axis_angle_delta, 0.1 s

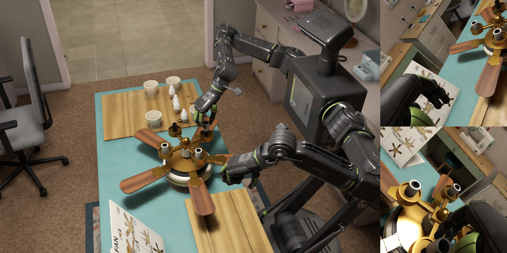R 432 -87 257, 1 1 -100, 94 33 2, 18, tips 14 29 124, 23 60 125, 5 63 125, -10 43 56, -22 42 51. L 433 346 368, 0 -1 -100, -82 57 0, 49, tips 15 -15 124, 24 -78 125, 6 -79 126, -9 -40 66, -22 -39 60. Base. Camera 709 1088 1220, -14 -77 -63, -98 21 -4

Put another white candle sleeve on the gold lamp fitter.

right position: 0.0 0.1 -1.5; rotation: 0.91 -0.41 0.05 0.1; gripper: 0.3; thumb: 0.2 1.9 -0.6; index: -0.1 -1.0 -0.3; middle: 0.0 -1.0 -0.4; ring: 0.0 -0.1 -0.1; little: 0.1 -0.1 0.0
left position: 0.0 0.0 0.0; gripper: 4.9; thumb: 0.0 0.1 0.0; index: 0.0 0.0 0.0; middle: 0.0 -0.1 0.0; ring: 0.0 0.0 0.0; little: 0.0 0.0 -0.1
base: 0.0 0.0 0.0
